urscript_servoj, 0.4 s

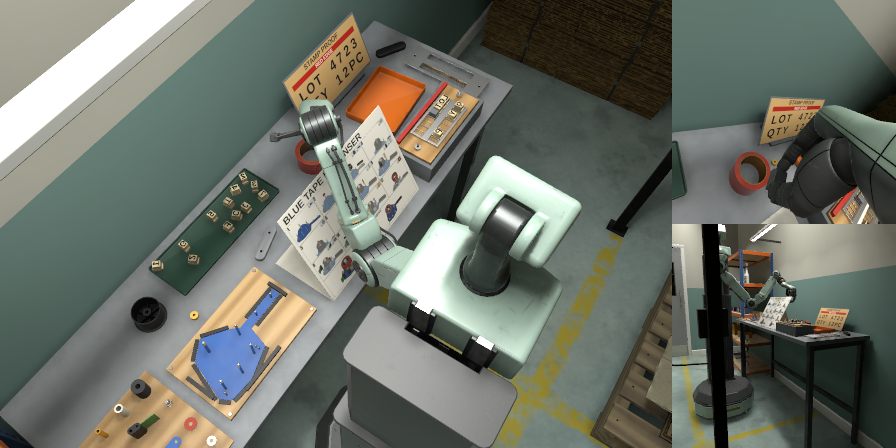R joints -67 35 110 -20 -107 20, 369 557 1091, 4 7 -100, 81 58 7, 7, tips 20 39 148, 21 74 150, 9 54 76, -13 52 67. Torso joints 651. Base. Camera -364 -37 2296, 40 29 -87, 55 -83 -2
servoj([-1.1702, 0.6114, 1.9145, -0.3418, -1.8602, 0.3544])
rq_move(240)
set_thumb([0.020, 0.039, 0.148])
set_index([0.021, 0.074, 0.150])
set_middle([0.009, 0.054, 0.076])
set_ring([-0.013, 0.052, 0.067])
set_torso([0.651])
set_base([0.000, 0.000, 0.0000])

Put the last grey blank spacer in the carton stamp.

servoj([-0.9011, 0.7423, 1.8301, -0.0414, -1.8789, 0.0632])
rq_move(255)
set_thumb([0.021, 0.050, 0.145])
set_index([0.023, 0.063, 0.146])
set_middle([0.009, 0.053, 0.076])
set_base([0.000, 0.000, -0.0001])
